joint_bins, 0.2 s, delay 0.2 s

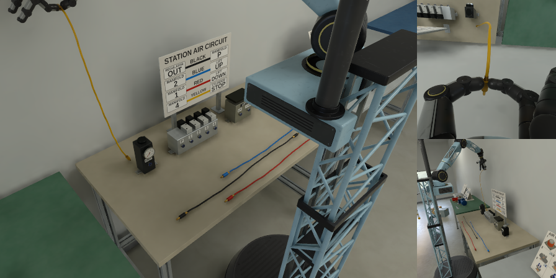R joints -28 41 19 66 -20 68 -44, 742 502 677, 17 1 -99, -4 100 0, 5, tips 0 -16 157, 30 124 157, 0 12 159, -30 127 155. Torso joints 904. Base. Camera -371 828 1008, 59 -50 -63, -65 -76 0

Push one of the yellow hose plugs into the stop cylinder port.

128 128 128 129 128 128 128 0 128 128 128 128 128 128 128 128 128 128 128 128 128 128 128 128
